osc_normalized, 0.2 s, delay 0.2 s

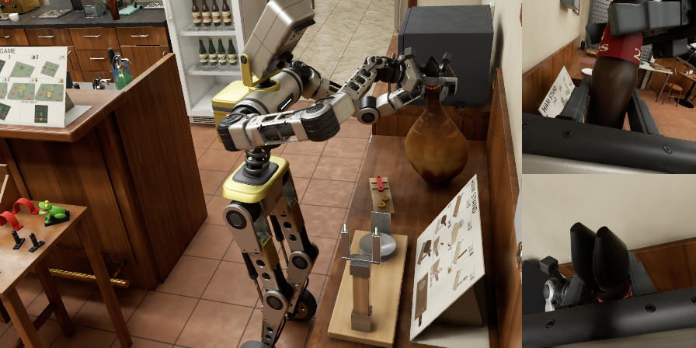R 556 147 496, 80 55 -26, 47 -83 -31, 40. L 541 152 429, 3 -100 7, -100 -3 -2, 44. Base. Camera 813 -1372 1122, -44 73 -53, 89 45 -11

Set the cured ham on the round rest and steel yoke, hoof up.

[-0.004, -0.049, 0.085, -0.183, 0.001, -0.009, 0.47, -0.006, -0.100, 0.103, -0.176, 0.007, 0.005, 0.39, 0.000, 0.000, 0.000]
